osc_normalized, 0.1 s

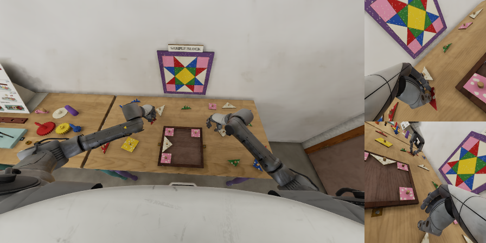R 521 -180 874, 0 0 -100, 67 74 0, 27, tips 15 29 134, 26 73 135, 7 72 135, -11 43 71. L 579 222 878, 0 1 -100, -97 24 0, 3, tips 17 -40 134, 26 -62 135, 7 -58 135, -11 -46 62. Base. Head 2 57. Camera 125 3 1557, 54 2 -84, 4 -100 0

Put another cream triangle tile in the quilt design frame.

[0.005, -0.089, -0.002, 0.000, 0.000, 0.000, 0.47, 0.000, 0.000, 0.000, 0.000, 0.000, 0.000, 0.000, 0.000, 0.000, 0.000, 0.000, 0.000, -0.088, -0.057, 0.002, 0.012, 0.002, -0.103, 1.00, -0.006, -0.001, -0.001, 0.000, 0.000, 0.000, 0.000, 0.000, 0.000, 0.000, 0.000, 0.000, 0.000, 0.000, 0.000, 0.000, 0.000]
